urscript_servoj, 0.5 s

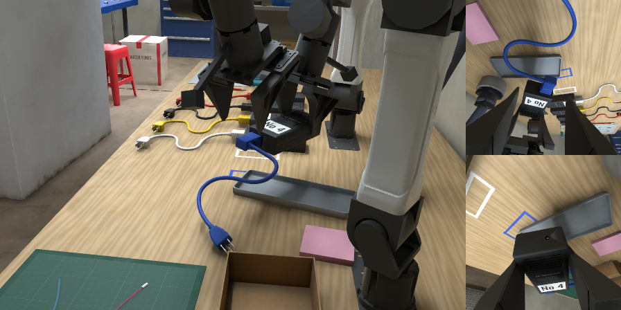R joints 71 -1 106 58 99 14, 173 -22 898, 24 22 -94, -82 57 -8, 60. L joints 33 -1 95 83 63 -89, 269 120 947, -21 -40 -89, 85 -53 4, 68. Camera 205 775 1172, 10 -91 -40, -99 -12 3
servoj([1.2404, -0.0108, 1.8429, 1.0117, 1.7308, 0.2460]) # right
rq_move(52) # right
servoj([0.5756, -0.0199, 1.6576, 1.4566, 1.1037, -1.5462]) # left
rq_move(24) # left

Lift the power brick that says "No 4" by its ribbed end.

servoj([1.2399, -0.0081, 1.8410, 1.0106, 1.7271, 0.2245]) # right
rq_move(86) # right
servoj([0.5998, -0.0178, 1.6826, 1.4205, 1.0924, -1.5522]) # left
